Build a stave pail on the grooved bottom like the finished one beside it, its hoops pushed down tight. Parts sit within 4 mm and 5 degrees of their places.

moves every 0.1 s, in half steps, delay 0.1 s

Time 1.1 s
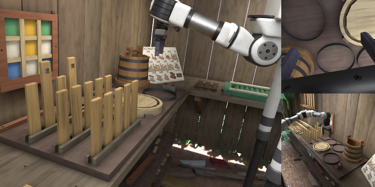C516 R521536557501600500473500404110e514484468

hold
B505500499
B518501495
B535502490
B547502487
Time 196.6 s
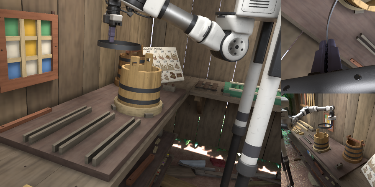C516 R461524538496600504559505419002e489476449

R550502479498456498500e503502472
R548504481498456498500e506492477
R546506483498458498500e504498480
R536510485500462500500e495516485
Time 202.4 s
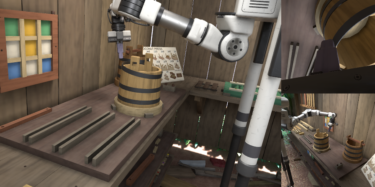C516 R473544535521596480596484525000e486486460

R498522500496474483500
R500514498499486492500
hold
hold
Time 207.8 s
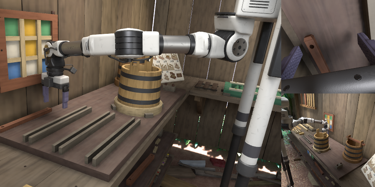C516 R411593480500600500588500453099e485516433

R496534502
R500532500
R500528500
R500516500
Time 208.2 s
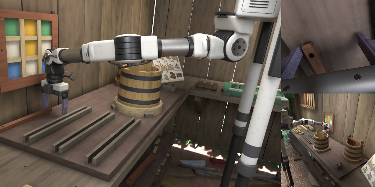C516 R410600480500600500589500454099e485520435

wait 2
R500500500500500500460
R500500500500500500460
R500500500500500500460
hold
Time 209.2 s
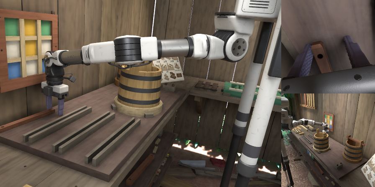C516 R410600481500600500589500454041e485520435

R500500500500500500460
hold
hold
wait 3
R500480500
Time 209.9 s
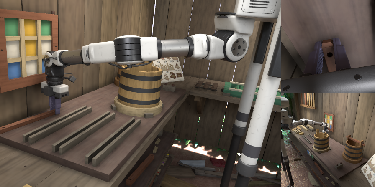C516 R410600481500600500589500454019e485520435

R502458502
R507438507
R518432518
R535440536
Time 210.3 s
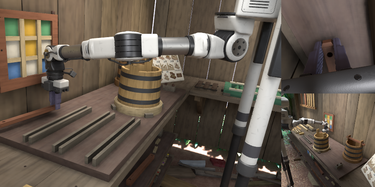C516 R411591482499600500589501454019e486514432

R551450553500498500500
R560456564
R564458567
R566460567500498498500
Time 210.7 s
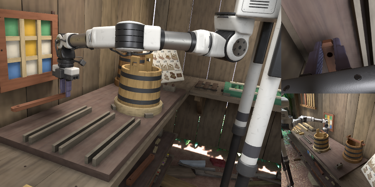C516 R422581493499600500589501454019e486507431

R566462567
R563460569
R563460569
R565458569500498500500
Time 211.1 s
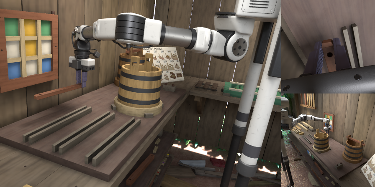C516 R435572507500600500589501455019e486502434

R566460567
R564460567
R564460567
R565460569498498500500
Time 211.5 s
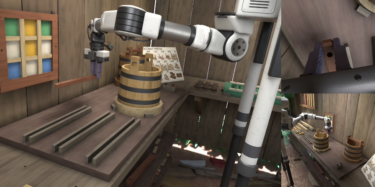C516 R447565520499600500590501456019e485498438

R565460569
R563458569
R564458567
R564460567502498500500
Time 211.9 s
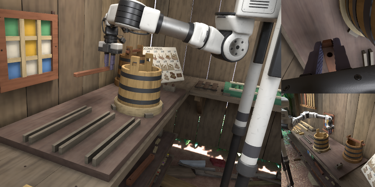C516 R461556534500600500590500457019e484492447

R566460567
R566460567
R565460569
R565464569500498500500
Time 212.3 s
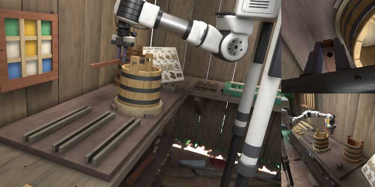C516 R474548548499600500591501458019e485488458

R565466569
R567468571
R567470571
R567470571
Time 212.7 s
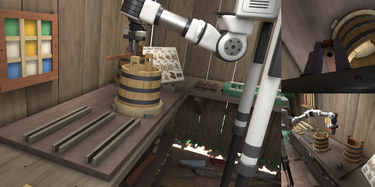C516 R490540565500600500591500459019e489483477

R567470569500498500500
R567472569
R567472571
R567470571
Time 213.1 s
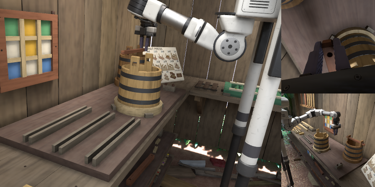C516 R504534579500600500592500460019e495480492

R567470571500498500500
R567472569
R569476569
R565486569502498500500
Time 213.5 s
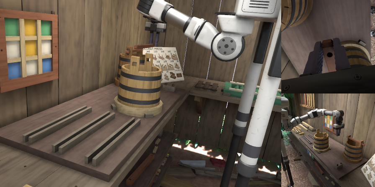C516 R519528594500600500592500461019e505479508

R562500565
R553530556
R544558545
R531572533500498500500
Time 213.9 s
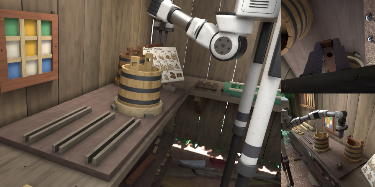C516 R531531607500600500592500462019e514482520

R522566520
R508548497
R498530478
R487514469
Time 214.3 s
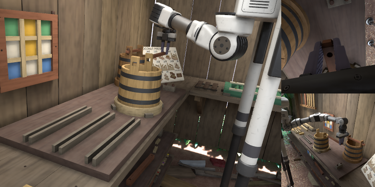C516 R535543610500600500593500462019e513487521

R487504471
R492500481
hold
hold
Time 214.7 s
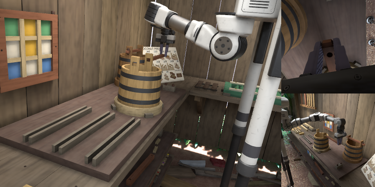C516 R533544605500600501593500462019e510487517

hold
R498498496498500502500
R499500494498498502500
R497500492
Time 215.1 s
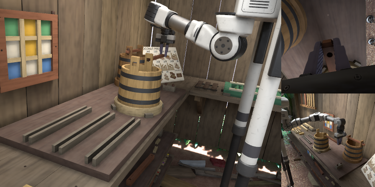C516 R532544604499600500593501463019e510486517

R497500490500498500500
R497500490
R497500490
R495500491
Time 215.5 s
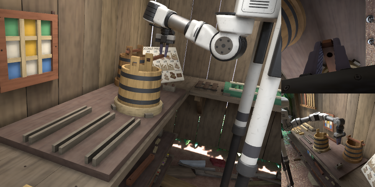C516 R532544602499600500593501464019e508486515

R495500491
R497500490
R497500490
R495500489
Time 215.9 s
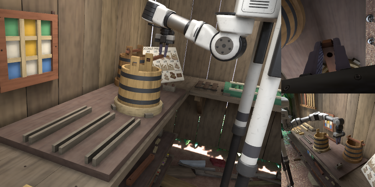C516 R531544600499600500593501464019e507486514

R495500491
R497500494
hold
hold
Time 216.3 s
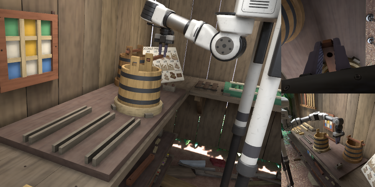C516 R530544599499600500593501464019e506485512

hold
R494500483
R485500466
R481500454
R479500450
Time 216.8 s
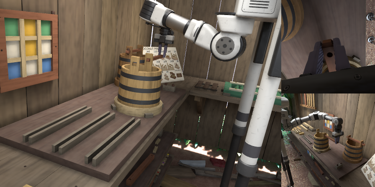C516 R528544594499600500593501464019e502484507

R479500446
R477500445
R477500445
R477500445
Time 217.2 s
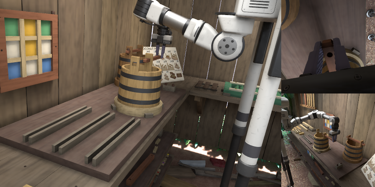C516 R524544583499600500593501464019e496483496

R477500445
R479500446
R479500446
R479502448
